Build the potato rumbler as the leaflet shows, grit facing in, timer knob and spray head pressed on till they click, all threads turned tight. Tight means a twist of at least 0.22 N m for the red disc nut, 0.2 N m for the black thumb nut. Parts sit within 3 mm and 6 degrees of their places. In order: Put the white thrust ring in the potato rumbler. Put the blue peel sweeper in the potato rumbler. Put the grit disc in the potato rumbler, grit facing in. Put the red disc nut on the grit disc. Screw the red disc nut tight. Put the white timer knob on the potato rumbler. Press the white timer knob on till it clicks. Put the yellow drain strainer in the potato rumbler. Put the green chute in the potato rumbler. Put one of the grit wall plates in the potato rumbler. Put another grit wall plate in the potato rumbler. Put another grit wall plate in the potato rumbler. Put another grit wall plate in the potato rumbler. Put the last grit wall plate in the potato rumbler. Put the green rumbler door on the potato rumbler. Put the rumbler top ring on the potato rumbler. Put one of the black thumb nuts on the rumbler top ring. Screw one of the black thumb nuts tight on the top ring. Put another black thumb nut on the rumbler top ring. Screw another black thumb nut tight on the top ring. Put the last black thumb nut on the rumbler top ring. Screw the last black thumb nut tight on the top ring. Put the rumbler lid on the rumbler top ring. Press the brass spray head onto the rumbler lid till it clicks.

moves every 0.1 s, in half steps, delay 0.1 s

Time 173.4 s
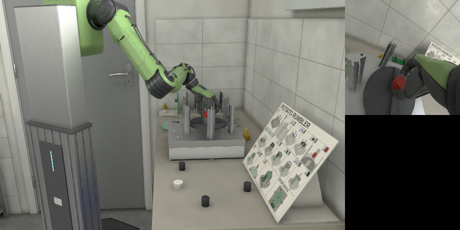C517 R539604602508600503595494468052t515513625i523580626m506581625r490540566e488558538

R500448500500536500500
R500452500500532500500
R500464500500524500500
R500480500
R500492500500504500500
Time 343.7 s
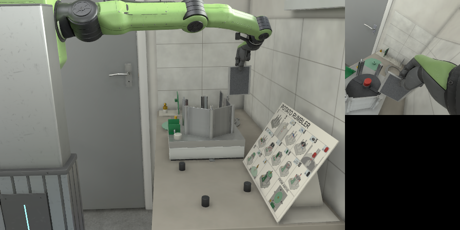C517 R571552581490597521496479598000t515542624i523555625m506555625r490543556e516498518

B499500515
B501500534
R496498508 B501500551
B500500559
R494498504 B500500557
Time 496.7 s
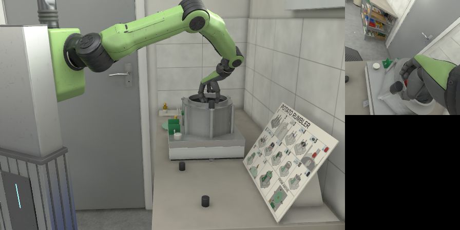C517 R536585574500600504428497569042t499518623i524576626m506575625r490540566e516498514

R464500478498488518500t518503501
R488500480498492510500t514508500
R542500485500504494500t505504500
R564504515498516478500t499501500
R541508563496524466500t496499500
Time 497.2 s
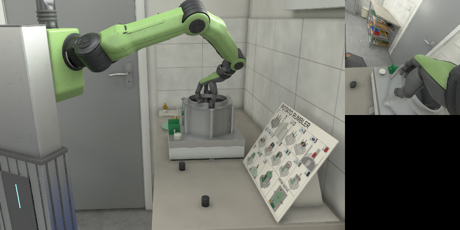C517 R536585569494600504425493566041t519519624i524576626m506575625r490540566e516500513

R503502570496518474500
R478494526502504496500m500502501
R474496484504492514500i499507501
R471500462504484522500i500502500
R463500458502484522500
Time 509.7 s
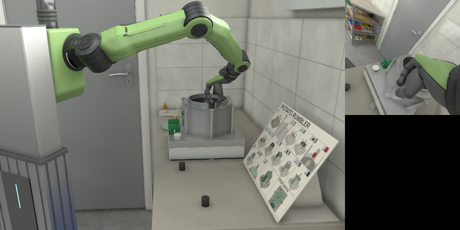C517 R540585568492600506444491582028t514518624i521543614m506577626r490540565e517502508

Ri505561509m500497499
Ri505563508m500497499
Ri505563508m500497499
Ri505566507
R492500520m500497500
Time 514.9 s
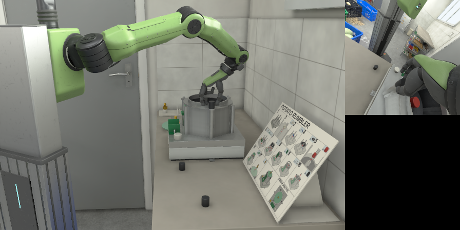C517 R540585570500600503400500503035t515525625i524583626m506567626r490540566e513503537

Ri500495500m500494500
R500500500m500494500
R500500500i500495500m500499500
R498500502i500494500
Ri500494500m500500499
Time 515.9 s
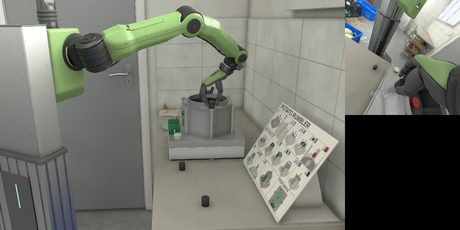C517 R539585571501600502400501503025t515524625i524565626m506564626r490540566e513503537

Ri500493500
Ri500493500
Ri500493500
Rt500502499i500496499m500499499
Rt501520495i498491496m500491496r500500499
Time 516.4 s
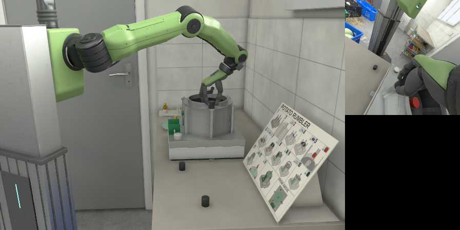C517 R539585571501600502400501503021t515524625i524557626m506563626r490540566e513503537

Rt503533488i497486493m499485493r500500497
Rt504539483i496482491m499482491
R498500500500510498500t504541480i495480490m499480490r500500497
R498500502500526496500t505543478i494480490m499478489r500500497
R496498500502548496500t506547473i493479489m498475486
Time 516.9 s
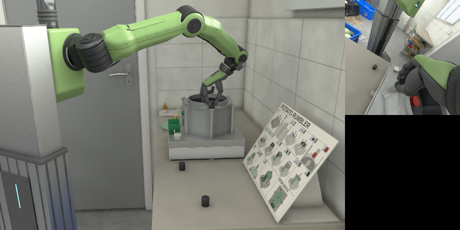C517 R539586571502600502401502511014t515529624i526553624m508563625r490540562e513502534

R496498500504570498500t508551468i492479488m497472484r500500497
R498498502504582504500t511553465i493478487m495471482r500501497
R502498506504586512500m497470482
R504498510502578516500t518551466i495481489m497468481r500501498
R506498512500562516500
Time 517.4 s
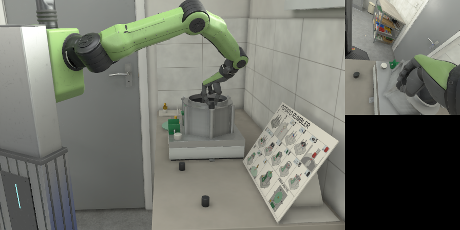C517 R538586570497600504429495570011t504531622i522548622m508565625r490541558e516500513

R508498512500542510500t523550467i496484491m497467480r500501498
Rt524550466i496486492m496466479
R508498510500508500500
Rt518549468i497487491m496469482r500501500
Ri500499500m496467481
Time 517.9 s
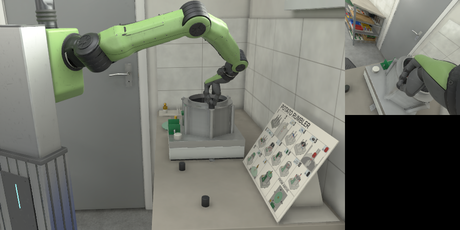C517 R539585570491600505443491582003t507533622i519535615m508567626r490542556e517502508

Rt508528488m498481492
Rt500499500i500501501m501499500r500499500
Rt500498500i500503501m500501500
Rt500498500i501505501m500502500
Rt500498500i502507503m500503500
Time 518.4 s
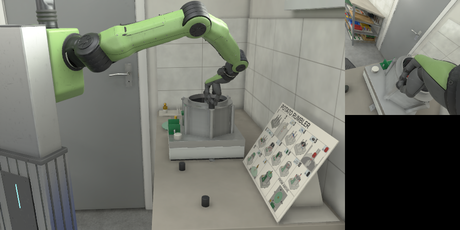C517 R539586570492600505444491582007t506530622i517533613m508569627r490542556e517502508

Rt503494501i505518507m500506499r500499502
Rt506487502i505534511m499512499r500499505
Rt507490502i503546512m498507499r500498506
Ri503552512m498501499r500499506
Rt503499501i502558510r500500505
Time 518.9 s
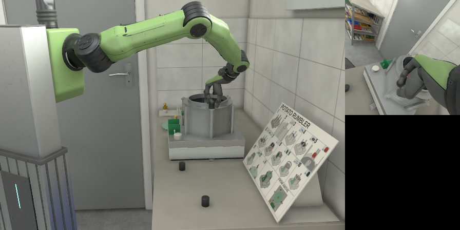C517 R540586569492600505444491583027t512519624i520542614m507579626r490540561e517502507

R490498520i502557509
R490498522t502500500i502559508m500497500
Rt501500500i502561508m500497500r500500501
Ri502562508m500497500
hold
Rm500497499
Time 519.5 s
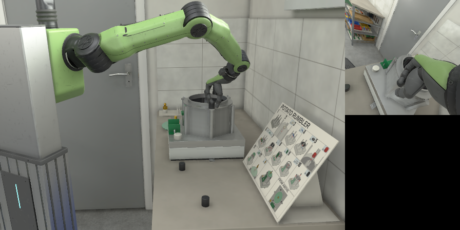C517 R540585569492599506444491582026t515518624i520542615m506576626r490540566e517502507

Ri503563508
Ri504563508m500497499
Ri504563508
Ri505563508
Ri506563508
R494500518i507563508
hold
Ri508563507
Rm499498500
hold
Ri507563507
hold
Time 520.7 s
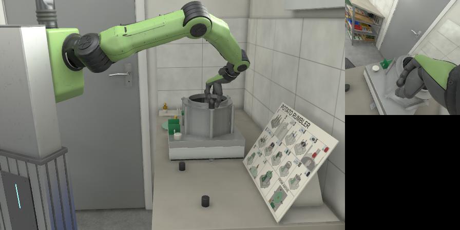C517 R540585569492600505444491582025t515518624i520541616m506575626r490540566e517502508

Rm500498499
hold
Ri506563507
hold
hold
Rm501498499
hold
hold
Rm500498500
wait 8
Rm499498500
hold
hold
hold
Rm500498499
R492500518500490494500
R492500518500474488500
R490500516498454484500
R490502516496432480500m501498500
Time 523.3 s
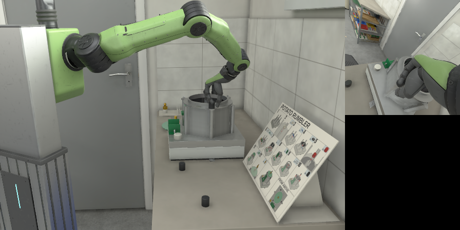C517 R540585569497600505430494572026t515518624i520542617m506575625r490540566e517500512

R488502516496416482500
R490502516494410488500
R490504516494420496500
R492504516496436502500i503532498m500501500
R500500502498460504500t500508500i499500500m500495500
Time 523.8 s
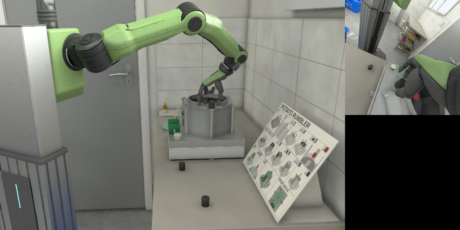C517 R539585572502600502401502510055t515518624i526602624m507574625r490540566e513502535

R504500490500482504500i498490502
R502500490t500506500i498490501
Rt500503500i499492501m500495500
Rt500502500i499494500m500495500
R500500504t500502500i500494500m500495500
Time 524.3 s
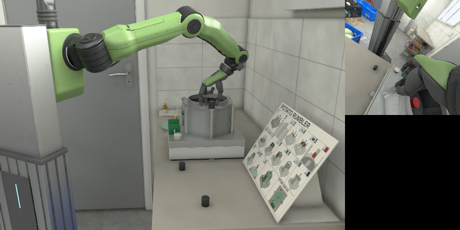C517 R539585570500600502400500503037t515526625i524589625m507566625r490540566e513503536

R500500502t500498500i500495500m500495500
R498500502i500495500m499500500
R498500504500500500500i500495500
Ri500495500
Ri500495500
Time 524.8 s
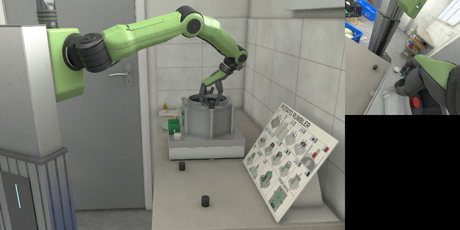C517 R539585571501600502400501503034t515524625i524582625m506564625r490540566e513503537

Ri500495500
Ri500495500m501500500
Ri500495500
Ri500495500
Ri500495500
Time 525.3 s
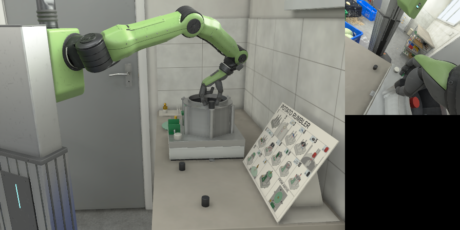C517 R539585571501600502400501503030t515524625i524573625m507565625r490540566e513503537

Ri500495500
Ri500495500
Ri500495500
Ri500495500
Ri500495500
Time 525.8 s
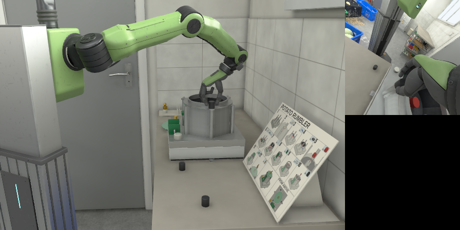C517 R539585571501600502400501503026t515524625i524565625m507565625r490540566e513503537

Ri500495500
Ri500495500
Ri500495500
Ri500495500
Ri500494500
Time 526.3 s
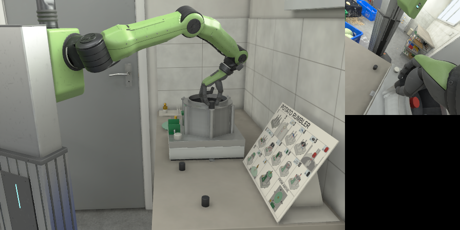C517 R539585571501600502400501503023t515524625i524559626m507565625r490540566e513503537

Rt501511498i499495498m499495498
Rt502527492i497489495m499488495r500500497
Rt503530490i497487494m499487495
Rt503533487i497484493m499486494r500500497
R498498502500510498500t504537483i496481491m499483492r500500497
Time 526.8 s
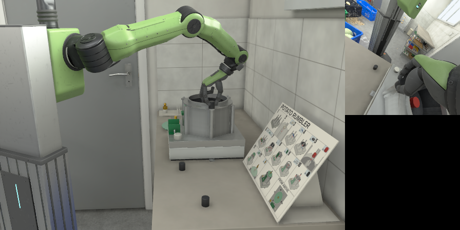C517 R539586570501600502400501503016t515528624i524556625m506562624r490540563e513503537

R498498500500526496500t505542479i495479490m499480490r500500497
R498498500502548496500t507546474i496476487m500477487r500500497
R498498506504570498500t511550470i498473485m501474486r500500497
R500498508504584504500t513551467i496479488m503472484
R502498508504590510500i496481489m501471483r500501498
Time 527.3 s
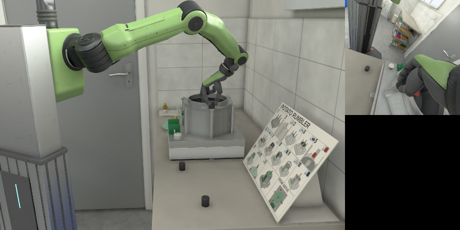C517 R539586570502600503412501547012t506530623i523550623m506564625r490540558e515499521

R504498510502580516500t519551467i496483490m498470482r500501498
R506496512502564516500
R508498514500542510500t523549468i498491495m497467480r500501499
R506498512500520504500t525549467i499495496m496466479
R506498512t521547470i498491494m496470484r499502499
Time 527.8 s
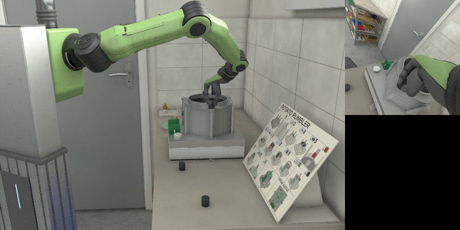C517 R538586570492600505442491581005t501533621i521541619m509566625r490542556e517501508

R506498512i498493495
Rt520547470i499497498m496469483
Rt511527490i500499499m498483493
Rt501500500i500500499m501499500r501499500
Rt501498500i501501500m501501500
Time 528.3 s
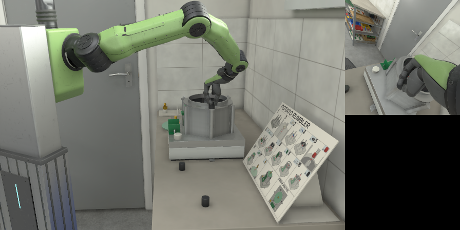C517 R539586570492600505443491582005t501533621i520538616m507567626r489543555e517502508

Rt501497500i502504501m501502500
Rt501497500i502505501m501503499
Rt504493501i505516505m500507499r500499503
Rt509487502i505530508m499512499r500499505
Rt510490503i503542510m498508500r500498506
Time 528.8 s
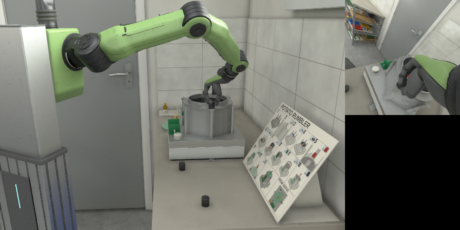C517 R539586569492600505443491582020t505524622i521543615m508575625r490541558e517502508

Rt508494502i502547509m498502500r500499506
Rt505499501i501552507m499496500r500499505
R500504520t503500501i497549505r500500504
Ri499507501
R500500496500492496500t501500500i501484502
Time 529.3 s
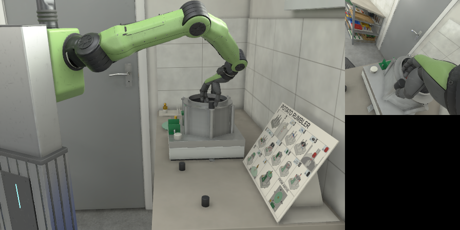C517 R539586573492600505443492582053t514518624i521596623m507575625r490540566e517501509

R500496488500476490500t501500500i501480502
R498498492500454486500i502487500
R498502500498434482500
R498502502496418484500i501498500
R498500500496414490500
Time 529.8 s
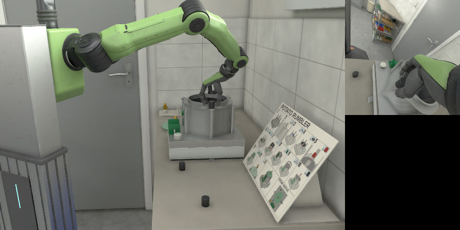C517 R539586571502600503417500555043t515518624i524576625m507575625r490540566e516500516

R498498500496422498500
R498498502496438502500
R500500502498460504500t500505500i500495500m500495500
hold
R500500498500496500500t500505500i500495500m500495500
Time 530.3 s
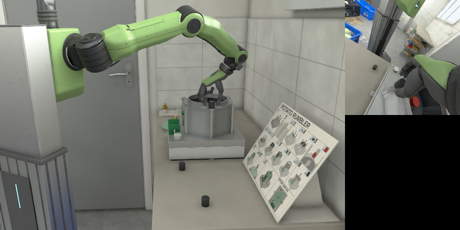C517 R539586571501600502400501503036t515521624i524572625m507572625r490540566e513503537

Rt500504500i500495500m500495500
Rt500504500i500495500m500495500
Rt500504500i500495500m500495500
Rt500505500i500495500m500495500
Rt500499500i500495500m500495500
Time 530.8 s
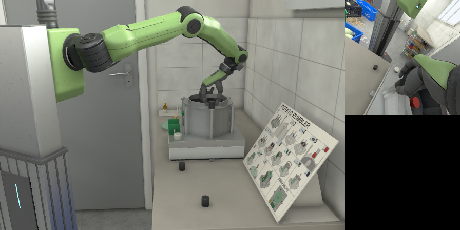C517 R539586571501600502400501503025t515525625i524565625m507565625r490540566e513503537

Rt500499500i500495500m500495500
Ri500495500m500500499
Ri500495500
R500500500i500495500
Rt500504500i500499500m500499500
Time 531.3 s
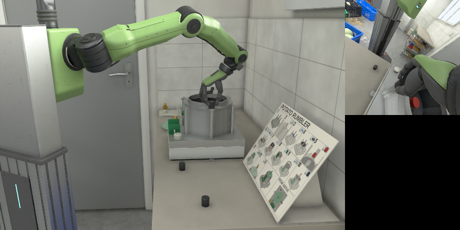C517 R539585571501600502400501503022t515524625i524559626m507564625r490540566e513503537

Rt501521494i498491496m499490497r500500499
Rt503532488i497486493m499486494r500500497
Rt503533487i497485493m499485493
R498498500500510498500t504536484i497483492m499483492r500500497
R498498500500526496500t504540480i496481491m499480490r500500497
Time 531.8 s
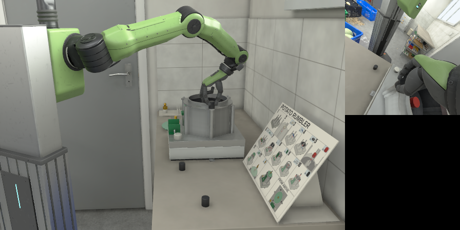C517 R539586570501600502400501503016t516528624i524556625m506562625r490540563e513503537

R496498500502548496500t505543478i495480491m499478489
R496498502504570498500t507547473i493481490m498475486r500500497
R498498504504584504500t511551468i494481489m498472484r500500497
R502498508504588512500t516553465i495481489m500470482
R504498510502578516500i496484490m498469481r500501498
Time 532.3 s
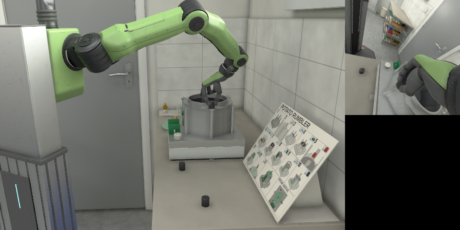C517 R538586570500600503421498561011t505531623i522548622m508565625r490540558e516500516

R506496512502562516500t521551466i497485491m496467480
R506496512500540510500i497489493m496466479r500501498
R508496512500520504500t526550466i498492495r499501499
Rt521548469i498492495m496469483
Ri500498500m496468482r500502499
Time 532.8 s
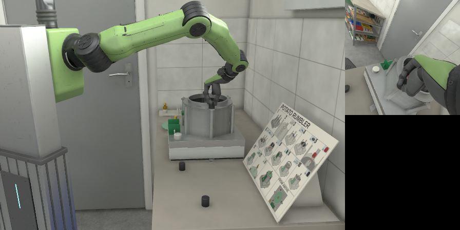C517 R538586570491600505443491582004t502533621i520538616m509566626r490542556e517502508

Ri500501502m496467481
Rt511528489i500502501m498482492r500501500
Rt500499500i500502501m501499500r500499501
Rt499498500i500504501m501501500
Rt499497500i500506502m501502500
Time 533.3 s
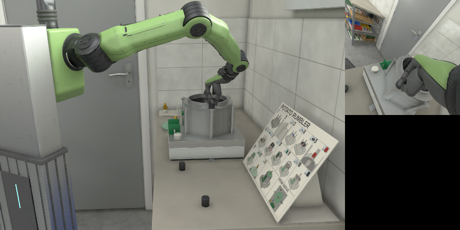C517 R539586571492600505444491582004t503531622i520533613m508568627r490543556e517502508

Rt499498499i501509503m501504499
Rt503493500i505521508m500507499r500499502
Rt508486502i508537512m499512499r500499505
Rt510489503i508545513m498507500r500499505
Rt508494502i506548510m498501500r500499506
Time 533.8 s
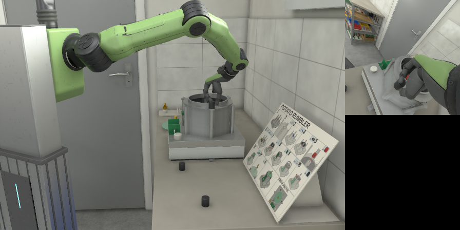C517 R540584571493600506444491582031t509519623i523552617m508579626r490541561e517501508

Rt505499501i501548506m499497500r500499505
Ri499533503
Rt502501500i498494501
R498492498500496500500i499481502m500499500
R498480498500490500500i500482501
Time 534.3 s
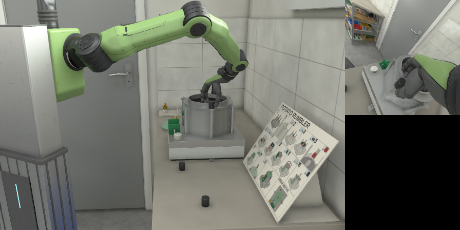C517 R539585571492600505443491582047t515518624i524584625m507576626r490540566e517501508

R500466502500484500500
R502452504500478500500
R500448502500478500500i500499500
R498456500500482500500
R498472498500490500500
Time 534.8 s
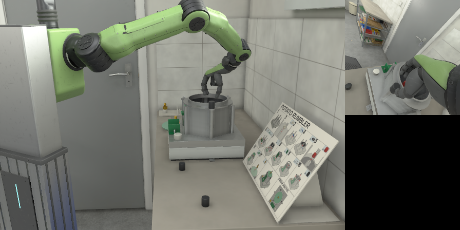C517 R539574571492600504430491571042t515519624i524576626m506575626r490540566e515497512

hold
hold
R500500500
hold
hold
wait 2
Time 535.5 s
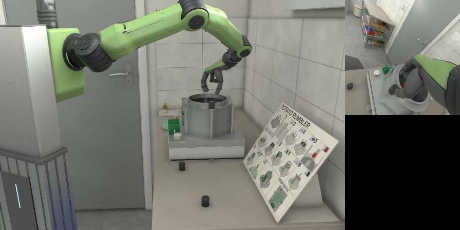C517 R539573571492600504429491570042t515519624i524576626m506575626r490540566e515496512

hold
R498494500
R498482500e500482502
R498470500e500470502
R498470498e500468502
R498482498
hold
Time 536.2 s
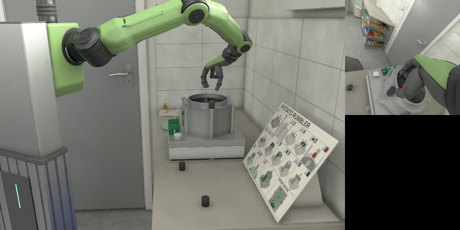C517 R539567571492600504429491570042t515519624i524576626m506575626r490540566e515490512

hold
hold
hold
R496502498500498500500
R488520490500498504500
